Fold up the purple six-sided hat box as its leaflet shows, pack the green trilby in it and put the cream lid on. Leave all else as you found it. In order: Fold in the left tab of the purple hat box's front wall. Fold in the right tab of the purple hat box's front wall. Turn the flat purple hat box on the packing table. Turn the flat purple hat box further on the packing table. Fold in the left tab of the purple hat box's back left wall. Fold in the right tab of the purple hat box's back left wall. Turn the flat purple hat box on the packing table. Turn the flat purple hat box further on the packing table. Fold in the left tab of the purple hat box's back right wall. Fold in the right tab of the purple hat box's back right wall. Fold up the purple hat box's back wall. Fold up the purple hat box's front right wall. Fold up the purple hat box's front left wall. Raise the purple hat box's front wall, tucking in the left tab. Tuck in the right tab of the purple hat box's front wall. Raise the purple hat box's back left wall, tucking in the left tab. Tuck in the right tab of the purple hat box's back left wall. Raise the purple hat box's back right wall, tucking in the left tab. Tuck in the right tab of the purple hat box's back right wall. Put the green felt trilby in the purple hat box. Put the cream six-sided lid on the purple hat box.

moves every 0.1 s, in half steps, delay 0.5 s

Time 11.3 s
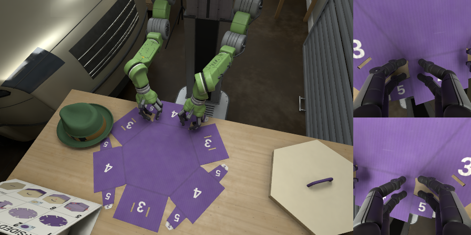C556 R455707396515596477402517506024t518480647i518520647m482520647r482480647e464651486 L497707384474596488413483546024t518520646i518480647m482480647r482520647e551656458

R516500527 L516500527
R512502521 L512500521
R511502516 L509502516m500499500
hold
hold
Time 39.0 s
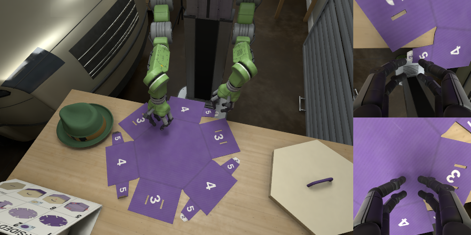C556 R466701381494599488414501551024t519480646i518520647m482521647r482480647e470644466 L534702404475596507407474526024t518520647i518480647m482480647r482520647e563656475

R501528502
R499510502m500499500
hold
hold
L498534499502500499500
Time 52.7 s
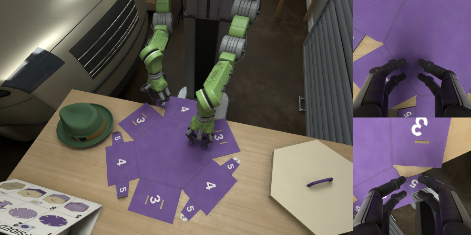C556 R462701415501599490427508568024t518480647i518520647m482520647r482479647e469651498 L509703357489599488404492527024t518520646i518480647m482479647r482521647e545647438

R495502483495536504500 L513498486
R496500485495536504500 L501498502
R496500485495536504500
R496502485494536502500
R495502483494536502500
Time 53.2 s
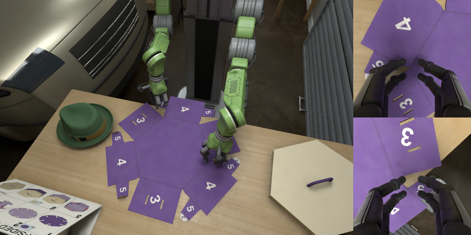C556 R461702410494599486455510589024t518480647i518520647m482520647r482479647e469653496 L521703338480597486405485527024t518520646i518480647m482479647r482520647e550638423

R497502482497536503500
R497500482497536503500
R495502483495536504500
R496502485495534504500
R498500492496522501500
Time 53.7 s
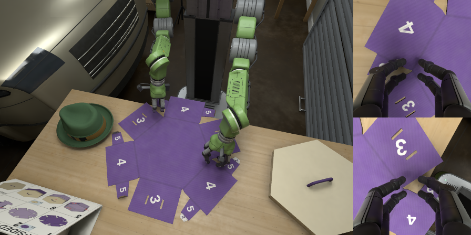C556 R460703405487598485486513598024t518480647i518520647m482520647r482479647e470654492 L521703337479597484405484527024t518520646i518480647m482479647r482520647e551638423

hold
hold
hold
hold
hold
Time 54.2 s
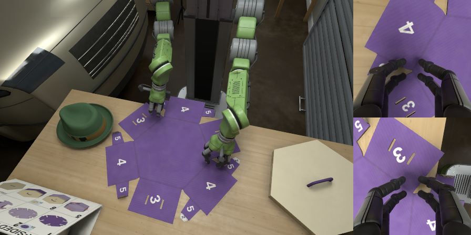C556 R459703400480597487518517597024t518480647i518520647m482520647r482479647e470654486 L521704337480597484405484527024t518520646i518480647m482479647r482520647e551638423

R499498504
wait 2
L499498504
hold
R501500502 L501500502
R501510502 L501508504
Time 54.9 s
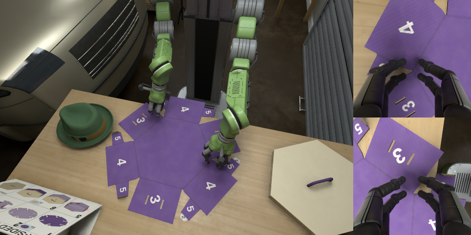C556 R458703401480597487519517597024t518480647i518520647m482520647r482479647e470654486 L521704337479597484405484527024t518520646i518480647m482479647r482520647e551638423

R501518502 L501518504
R501522504 L501522504
R502522499 L500518506
R506514484 L494512514
R503504468 L490504522
R490500472 L494500531
R472500481 L501502539
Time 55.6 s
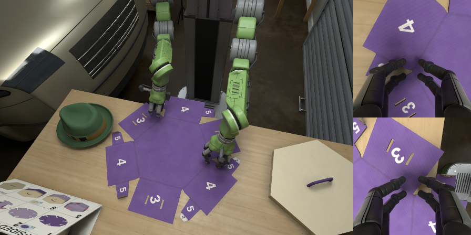C556 R458706401480597487519517597024t518480647i518520647m482520647r482479647e470655486 L522706338480597484405484527024t518520646i518480647m482479647r482520647e551638423

R458500483 L505502553m500502500
R446500478 L504502565
R439500469m500497499 L499502575
R437500460 L492504581m500504499
R437500454 L486504583
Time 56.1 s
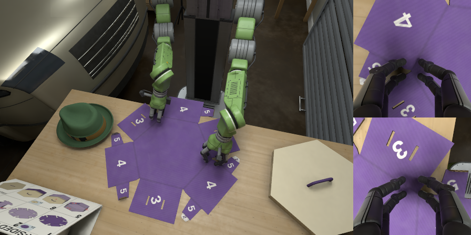C556 R458709396480597487519517597024t518480647i518520647m482521647r482479647e470654481 L520708341480597484405485527024t518520646i518480647m482478647r482520647e551642426

R442500448 L480502583m500504499
R449498444m500498500 L472502579m500504499
R454498440 L466502576
R460498441 L462502571
R469498442 L462500563
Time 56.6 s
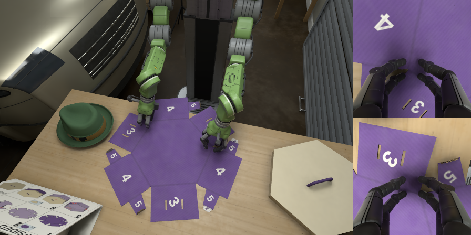C556 R444709388480597487519517597024t518480647i518520647m482521646r482479647e466652473 L521708358480596483405485527024t518520646i518480647m482478647r482520647e554652443

R477498448m500500501 L464500550m500502500
R484498459 L469500536
R492500473 L478500525m500501500
R498500484 L486500516
L495502510
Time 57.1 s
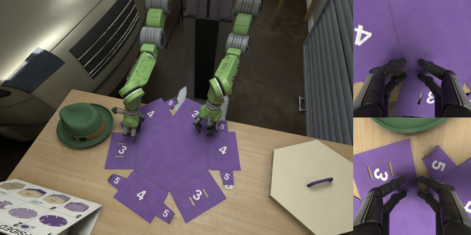C556 R431709373480597488519516597024t518480647i518520647m482519646r482479647e459643456 L513709377480597483405485527024t518520646i518480647m482481646r482520647e555658459

R500500500 L497502505m500501500
Rm500501500
hold
R501496502m500501500 L501496502
R501472502m500501500 L501472502
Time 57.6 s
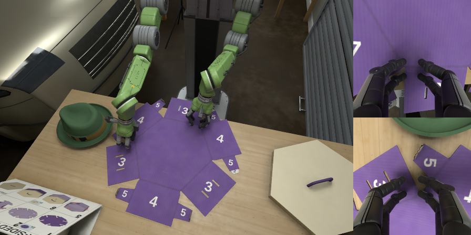C556 R427709363480597487519517597024t518480647i518520647m482520647r482479647e456633445 L506708386480597484405485527024t518520646i518480647m482481646r482520647e555659464

R504448507 L502448493m500501500
R526458532 L512458461m500499500
R550486559 L523486429
R562502572 L531500410
R562504572 L531502406
R562506572 L531502406
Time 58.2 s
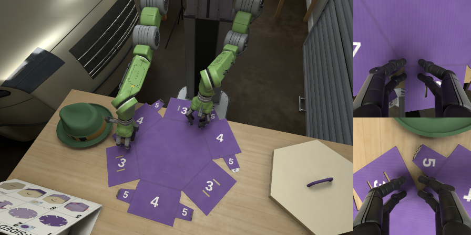C556 R426707362480597487519517597024t518480647i518520647m482520647r482479647e456633445 L506706386480597484405484527024t518520646i518480647m482481647r482520647e554659464

R562506572 L529502406
R561504574 L529500406
R561504574 L532500408
R563504574 L532500408
R558504567 L527502413
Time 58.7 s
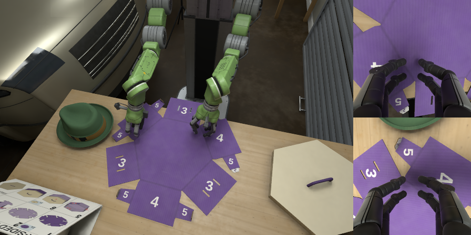C556 R438702376480597486519518597024t518480647i518520647m482520647r482479647e463645461 L512702368479597485405484527024t518520646i518480647m482480647r482520647e552654449

R535504544 L518500445
hold
R501500504
hold
hold
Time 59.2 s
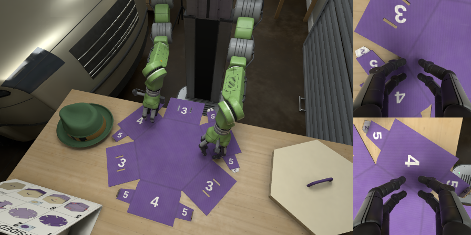C556 R454703395480597486519518597024t518480647i518520647m482520647r482479647e469653480 L520703343480597485405484527024t518520646i518480647m482480647r482520647e551642428

L501498502
R501504502 L501504502
R501514502 L501514504
R499522504 L499520504
R499524504 L499522504
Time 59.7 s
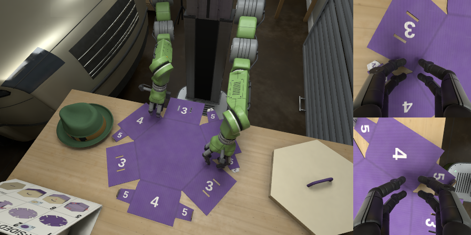C556 R459703400480597486519518597024t518480647i518520647m482520647r482479647e470654485 L522703336479597485405484527024t518520646i518480647m482480647r482520647e551637421

R502518493 L496518509
R505508474 L491510519
R499500467 L491502527
R483500478 L499500534
R465500485 L505500546
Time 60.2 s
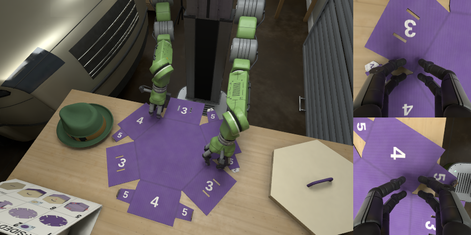C556 R459706400480597487519517597024t518480647i518520647m482520647r482479647e470655485 L522706336479597485405484527024t518520646i518480647m482480647r482520647e551637421

R449500483 L503502562
R441500475m500498500 L500502573
R436500466m500497500 L496502580m500503500
R436500458 L491502584
R439500453m500497499 L482502584
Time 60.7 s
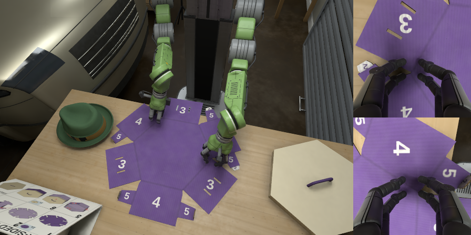C556 R458709394480597487519517597024t518480647i518520647m482521647r482479647e470654480 L521708340480597484405485527024t518520646i518480647m482479647r482520647e551641426

R446500449499500502500 L476502582m500504499
R451498443 L469504582
R456498442 L464502577m500504499
R465498441 L462502569m500504499
R473498448 L463502559
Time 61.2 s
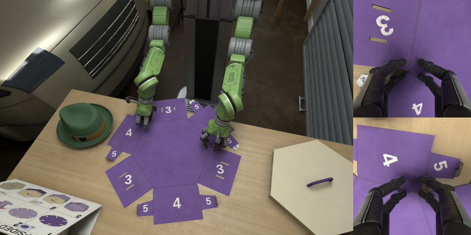C556 R443709386480597487519517597024t518480647i518520647m482521647r482479647e465651471 L521708359480596483405485527024t518520646i518480647m482478647r482520647e554653444

R479498456 L465502545
R486498466m500500501 L472500533
R494498479 L481500522
R499498490 L491500513m500501500
R501500498
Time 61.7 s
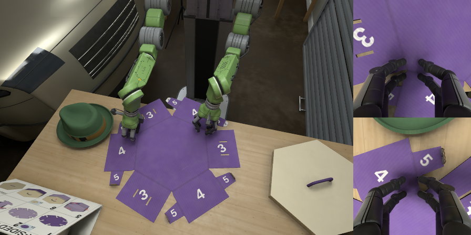C556 R430709371480597488519516597024t518480647i518520647m482519646r482479647e458641454 L513708378480597483405485527024t518520646i518480647m482480647r482520647e555658460

hold
hold
R501462502 L499470502
R503430503500498500500m500501500 L505446505502500499500m500500501
R517440510502484499500 L537456521509500502500m500499500
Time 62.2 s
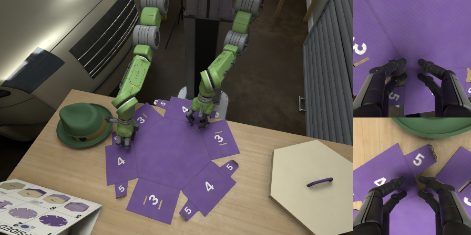C556 R426708363479597487519517597024t518480647i518520647m482520647r482479647e456633445 L506708386480597484405485527024t518520646i518480647m482481646r482520647e555659464

R535478519504470501500 L570484542516502504500
R544496523505464503500 L588500552520504503500m500499500
R544500523505464503500 L591502551521506502500
R541502521506462500500 L591504549522506504500
R541502520506462500500 L582504547520504503500
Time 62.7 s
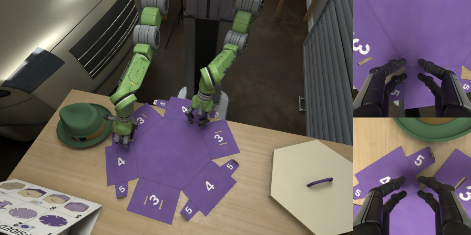C556 R426702362479597486518517597024t518480647i518520647m482519647r482479647e456633447 L507703386480597485405484527024t518520646i518480647m482482646r482520647e554658463

R541502521506464500500 L550502529513502501500
R541500521506464500500 L518500512
R541502521506462500500e513500517 L503500503e498500494
R539502520504462501500
R540502522506464498500
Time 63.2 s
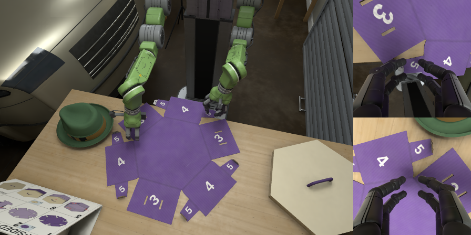C556 R437699368483597485487513598024t518480647i518520647m482520647r482479647e460638453 L528702399476597501407476527024t518520646i518480647m482480647r482520647e562657471

R540502522506464500500
R541500520504464501500
R541500521506464500500
R541500521506464500500
R541502521506462500500
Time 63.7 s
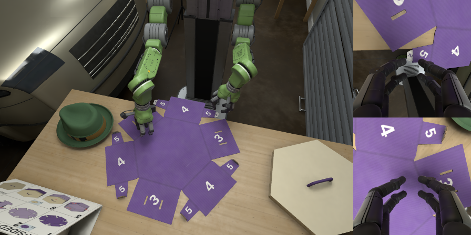C556 R448700373487598484454508588024t518480647i518520647m482520647r482479647e464640459 L534702403475597507407474527024t518520646i518480647m482480647r482520647e563657473

R541502521506462500500
R539500520504464501500
R539502520504464501500
R539506520506464498500
R536516517506468498500
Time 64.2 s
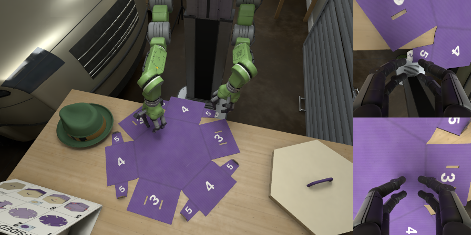C556 R459700378492599486427503568024t518480647i518520647m482520647r482479647e468642464 L534702403475597507407474527024t518520646i518480647m482480647r482520647e563657473

R529530515504474501500
R517542510502486499500
R505542505
R499526502
hold
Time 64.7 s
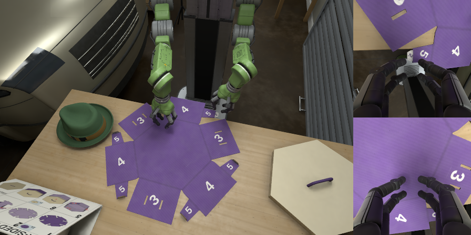C556 R470701383495599489408500539024t518480647i518520647m482520647r482479647e471642467 L534702403475597507407474527024t518520646i518480647m482480647r482520647e563657473

R497510505
hold
hold
hold
Rm500500501 L498534501
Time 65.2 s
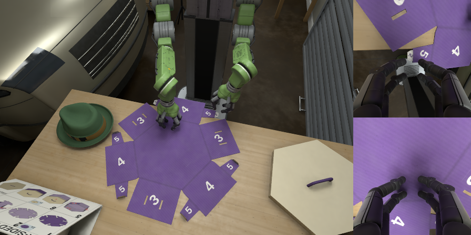C556 R474709385497599490404500528024t518480647i518520647m482520646r482480646e472644468 L534702403475597507407474527024t518520646i518480647m482480647r482520647e563657473

L496566499501500504500
L494556500505500517500
L496526501508500527500
L490510503508500527500
L483506507505500517500
L483502507500500500500
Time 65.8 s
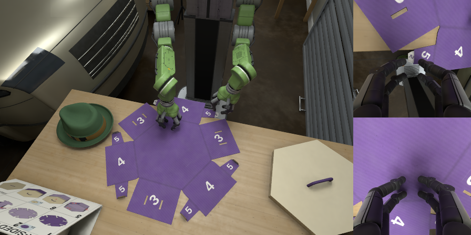C556 R474709385497599490404500528024t518480647i518520647m482520646r482480646e472644468 L534707403475597507407474527024t518520646i518480647m482480647r482520647e563658473

Rr500500501 L489498505496500485500t500501501
L493496504494500479500
L495496504493500477500t500502501
L495496504493500475500i500502499
L495498504493500475500t500503501i500503499
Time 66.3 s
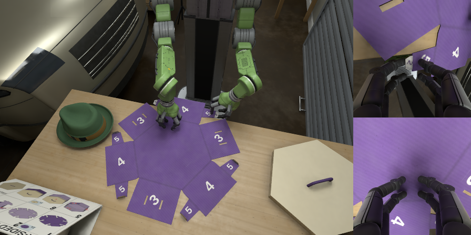C556 R474709385497599490404500528024t518480647i518520647m482520646r482480646e472644468 L531712403459590512413457525023t518519646i518480647m482480647r482520647e564660472

Rm500500501 L495498504493500475500
L495498504493500475500i500505498
L493498504493500475500
L491498505495500474500t500503502i500506498
L491498505495500474500
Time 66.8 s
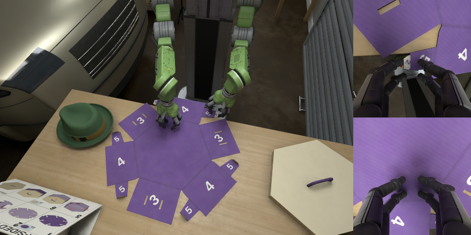C556 R474709385497599490404500528024t518480647i518520647m482520646r482480646e472644468 L530711404476597507407475527025t518519646i518477647m482480647r482520647e563660474

L491500505493500477500t500504502i500506498
Rr500499501 L487500506493502477500t500505502
L481500507496500478500t500506502i500506498
L477502509498500486500t500507502
L479502508t500509502i500506498
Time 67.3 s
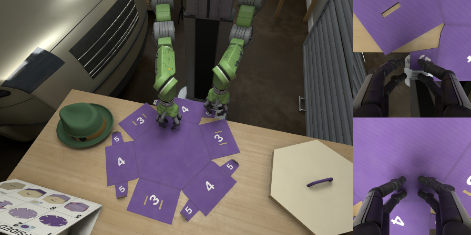C556 R474709385497599490404500528024t518480647i518520647m482520647r482480647e472644468 L529710404497600501404497528024t518518646i518478647m482480647r482520647e561659474

L481504507504502505500
L483506507506502513500t500509503i500507498
L491506505505500519500t500509503
L495506505506500521500
L499506504508500521500i500508498
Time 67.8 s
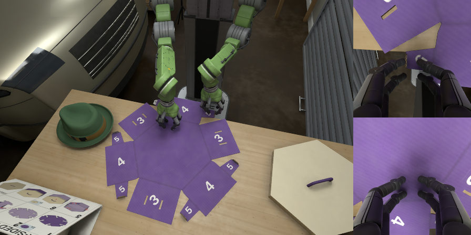C556 R474709385497599490404500528024t518480647i518520647m482520647r482480647e472644467 L526709405513599496405514527022t518516646i518479647m482480647r482520647e558657472

L499506502507502519500t500504501
L499506502506502513500t500500499
Lt500495498
Lt500495498i500503500
Lt500496499i500502501
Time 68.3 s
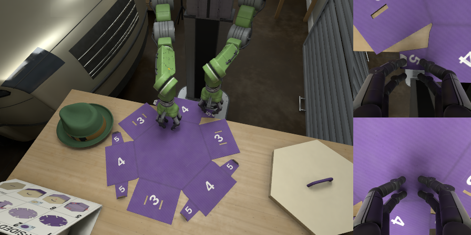C556 R474709385497599490404500528024t518480647i518520647m482520647r482480647e472644467 L524709405499600499404499528025t518523648i518482646m482480647r482520647e559658473

Rm500501501
Li500501502
hold
Li500501502
Li500500502
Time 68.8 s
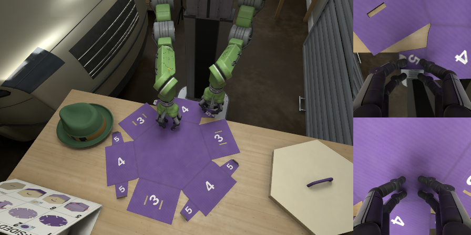C556 R474709385497599490404500528024t518480647i518520647m482520647r482480647e472644468 L524709405492600502404492528023t518521647i518482645m482480647r482520647e560659473

L497506503
L495492504i500499502
L493476504
L499460502i500499501
L504456501i500499500
L504470501i500499499
hold
Rm500501500r500499500 L500500500
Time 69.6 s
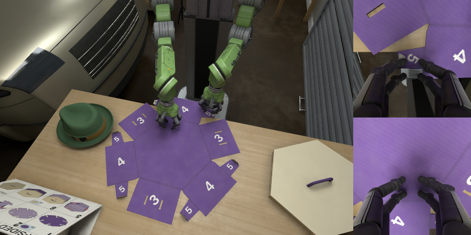C556 R474709385497599490404500528024t518480647i518520647m482520647r482480647e472644468 L523708406492600502404492528023t518520647i518481648m482480647r482520647e560658473

hold
hold
hold
Rm500501501r500499501
hold
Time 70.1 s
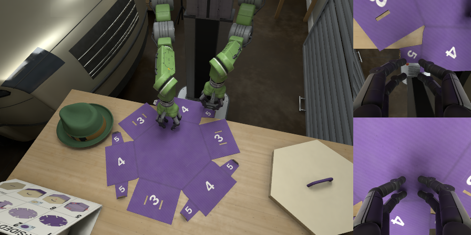C556 R474709385497599490404500528024t518480647i518520647m482520647r482480647e472644468 L524701406491600503404491528024t518520647i518480647m482480647r482520647e560656472

L500500500
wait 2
Rm500502502
R499490504 L484500486498500499500
R499456504 L452502457493500498500
R488442522499500496500m500500501 L430500437491500496500
R469466561501500489500m500498499r500501500 L424498432491498496500
R455494592501500483500 L423498435489498497500
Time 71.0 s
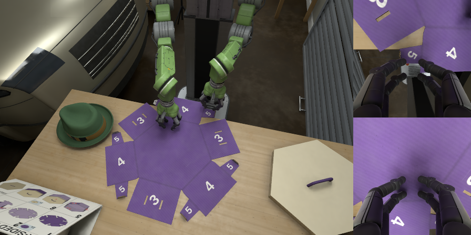C556 R474709385497599490404500528024t518480647i518520647m482520646r482480646e472644468 L524701405492600503404491528024t518520647i518480647m482480647r482520647e560656472

R450500602503500480500 L423498435489500497500
R450500602503498480500 L431508441489500497500
R451502599503498482500 L444526449491500498500
R453504599503498482500 L465540466494500500500
R455504598505500482500 L485542485
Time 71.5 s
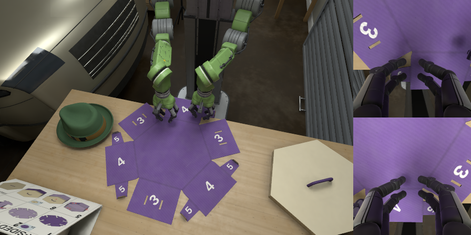C556 R470702393502600490404505528024t518480647i518520647m482521648r482479647e470644474 L510702391495600498404496528024t518520647i518480647m482480647r482520647e552654461

R466502576504500484500 L499532498497500503500
R484500540 L503516503
R497500511
hold
Lm500499501
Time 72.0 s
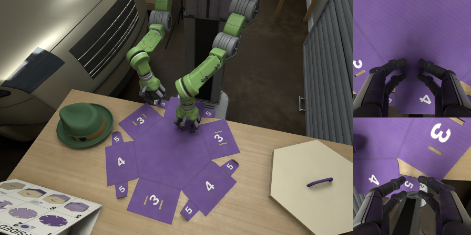C556 R457702419520598491406521527024t518480647i518520647m482520647r482480647e466648496 L495708378498600492404501528024t518520647i518480647m482480647r482520647e540650447

hold
R500504500 Lr500501501
R501532498
R503560497499500496500 Lr500502501
R503552497495500483500
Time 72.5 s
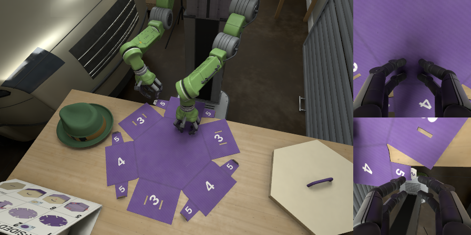C556 R454702426524597493407526527024t518480647i518520647m482520647r482480647e467648502 L495709378497600490404500528024t518520647i518480647m482480646r482519646e540651447

R504526499492500473500
R510510497491500476500
R518504497493500483500e498516501
R516500498500500500500e503516503 Lm500498502e504512505
R510496497504500515500 Lr500503502
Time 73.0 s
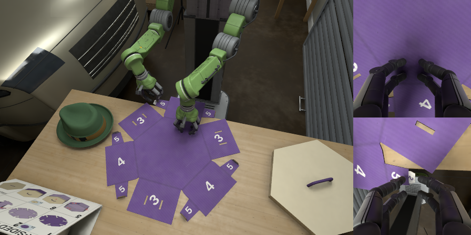C556 R455711426527596493408528527024t518480647i518520647m482520647r482480647e467650502 L495709378497600491404500528024t518520647i518480647m482480646r482519646e540651447

R508494498506500521500
R506494498507500523500i500499499
R506496498507500523500i500498499
R506496498507500523500i500497499
R506496498509500523500
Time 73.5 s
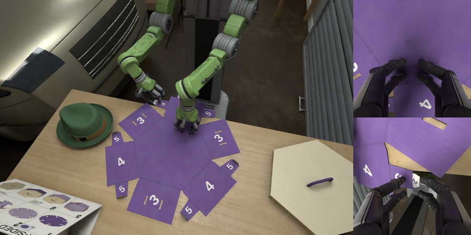C556 R457712425539592489412540525025t518480646i518521647m482520647r482480647e466653501 L495709378497600490404500528024t518520647i518480647m482480646r482519646e540652447

R506496498509500524500i500495499
R506498498507500525500i500495498 Lm500497502
R508498498507500523500i500494498 Lr500504502
R508498498507500523500
R508498498509500524500t500498502i500495498
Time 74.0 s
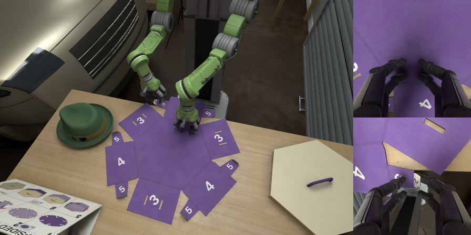C556 R458711424519598494406520527026t518481646i518523648m482520647r482480647e467653502 L495709378497599490404500528024t518520647i518480647m482481646r482519646e540651447

R513500496509500523500
R517500495505500519500t501497502i500495498 L505514503
R521500494503500512500 Lm500496502
R521500494t501494502i500494498
R520504496500500494500t500493502 Lr500505501
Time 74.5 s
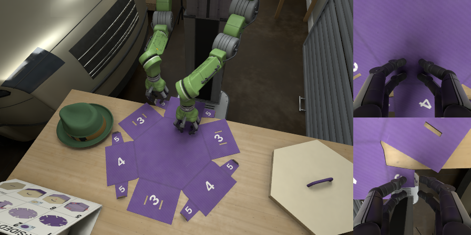C556 R459710424498600500404498528024t518482646i518521647m482520647r482480647e469651501 L495709378497599490404500528024t518520647i518480647m482481647r482519647e540651447

R516504498498500486500t500493501
R510504499495500483500
R504506499494498479500t500494501
R502506499495498476500i500493498 Lm500495502
R501504502496500478500t499499500i500493498
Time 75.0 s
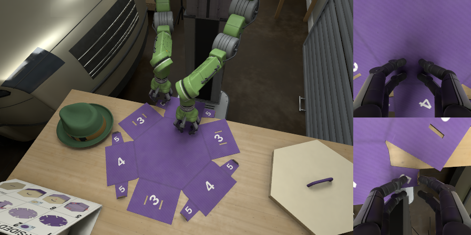C556 R463709423487599503405487528022t519483647i518521647m482520647r482480647e470651498 L495709378497600491404500528024t518520647i518480647m482481647r482519647e540651447

R501504502496500487500t499502499
Rt500504499i500497500 Lm500494502
hold
Ri500499501 Lr500505502
Rt500501500i500500502 Lm500494502
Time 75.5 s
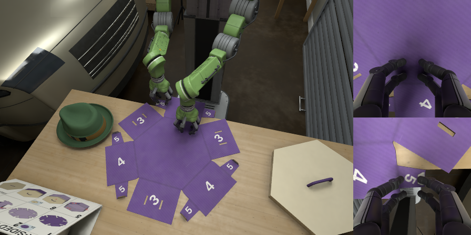C556 R464709422504600499404504528027t519476648i518518645m482520647r482480647e469652499 L495709378497600490404500528024t518520647i518480647m482481646r482520646e540651447

hold
Ri500501502 Lm500493502
Ri500502502
hold
R502504501i500503502
R506490500i500504502
R508474500
R502458499i500503501
